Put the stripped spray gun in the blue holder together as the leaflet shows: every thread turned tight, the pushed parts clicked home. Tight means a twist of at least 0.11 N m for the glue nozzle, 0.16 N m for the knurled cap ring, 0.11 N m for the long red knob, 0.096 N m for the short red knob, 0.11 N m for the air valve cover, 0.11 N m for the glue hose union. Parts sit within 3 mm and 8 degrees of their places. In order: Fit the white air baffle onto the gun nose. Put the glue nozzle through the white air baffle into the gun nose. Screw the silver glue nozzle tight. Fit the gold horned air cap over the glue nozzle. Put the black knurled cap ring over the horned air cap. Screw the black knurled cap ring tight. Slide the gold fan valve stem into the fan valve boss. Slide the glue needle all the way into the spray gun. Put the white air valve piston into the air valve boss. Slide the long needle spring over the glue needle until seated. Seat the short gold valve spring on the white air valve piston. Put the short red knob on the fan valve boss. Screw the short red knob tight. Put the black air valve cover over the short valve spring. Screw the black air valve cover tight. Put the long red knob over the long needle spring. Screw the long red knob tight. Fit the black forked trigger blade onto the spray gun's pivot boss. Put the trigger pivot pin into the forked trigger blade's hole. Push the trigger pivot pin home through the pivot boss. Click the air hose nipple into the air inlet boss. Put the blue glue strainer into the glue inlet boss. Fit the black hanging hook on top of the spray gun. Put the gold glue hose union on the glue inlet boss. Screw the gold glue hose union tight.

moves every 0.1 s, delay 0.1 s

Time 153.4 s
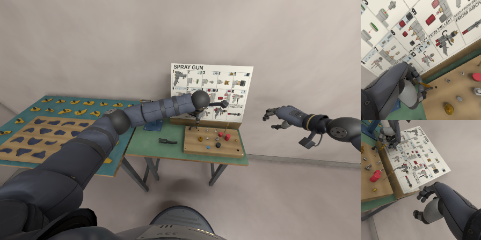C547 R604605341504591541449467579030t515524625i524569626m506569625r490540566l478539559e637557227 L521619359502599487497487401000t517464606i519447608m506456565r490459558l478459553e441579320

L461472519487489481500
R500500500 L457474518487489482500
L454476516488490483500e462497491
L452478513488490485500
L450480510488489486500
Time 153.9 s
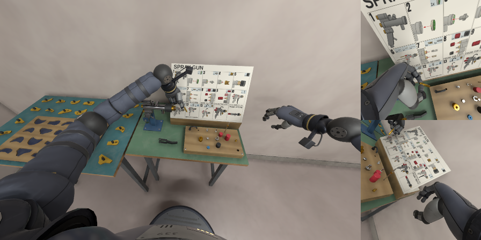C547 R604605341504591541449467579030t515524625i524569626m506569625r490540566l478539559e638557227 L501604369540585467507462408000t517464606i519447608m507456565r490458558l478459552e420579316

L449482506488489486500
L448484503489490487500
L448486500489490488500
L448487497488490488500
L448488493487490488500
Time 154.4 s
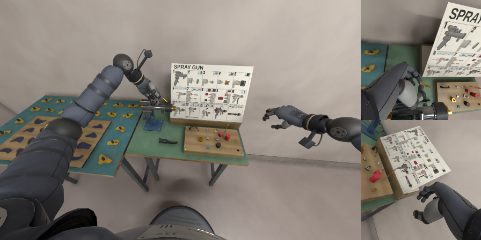C547 R604605341504591541449467579030t515524625i524569626m506569625r490540566l478539559e638557227 L474594371567564462512440421000t517464606i519447608m507456565r490458558l478459552e402579308

L449491489486489488500
L451492485485489488500
L455494483484489488500e473496475
L462496481483489488500
L473498480481490487500
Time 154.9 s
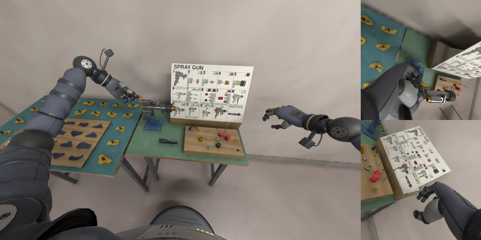C547 R604605341504591541449467579030t515524625i524569626m506569625r490540566l478539559e638557227 L448588365587536465510419443000t517464606i519447608m507456565r490458558l478459552e386579295

L485500481480491487500
L500501486483493489500
L511501491487495492500
L513501496493497496500
L510500499
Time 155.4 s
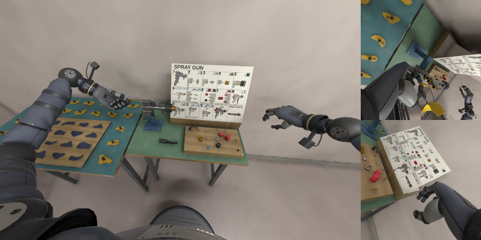C547 R605605341504591541449467579030t515524625i524569626m506569625r490540566l478539559e638557228 L443586357596505474498404474000t517464606i519447608m507456565r490458558l478459552e380581286

L505500499
L502500499500501500500
hold
hold
hold
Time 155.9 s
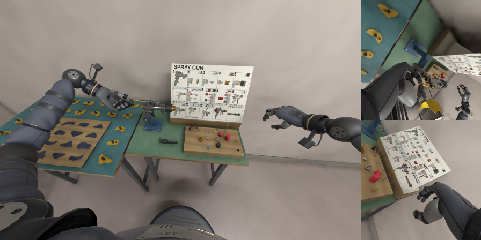C547 R604605341504591541449467579030t515524625i524569626m506569625r490540566l478539559e638557228 L445586357596505473498403474000t517464606i519447608m507456565r490458558l478459552e381582287

L501500501500498501500t501496499l501499500
L501501501500497501500
L503501500
L505500500
L506500500
L505500500
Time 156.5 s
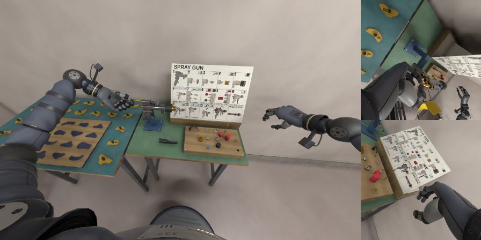C547 R605605341504591541449467579030t515524625i524569626m506569625r490540566l478539559e638557228 L446586357597506476499403474000t518464606i519447608m507456565r490458558l479458552e381582286

L503500500
hold
hold
hold
L499500499
L496500500
